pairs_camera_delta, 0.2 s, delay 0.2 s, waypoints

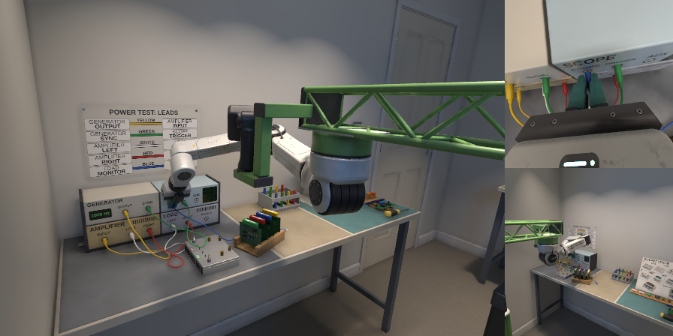R -313 139 1080, -36 62 69, 84 -10 53, 11. Base. Camera 548, 4 -97 -24

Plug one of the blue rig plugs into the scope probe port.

position x=-4 y=-5 z=+13 rotation rx=+1.2 ry=+0.2 rz=+0.8 grip=-11 | base forward=+0 left=+0 turn_left=+0.0
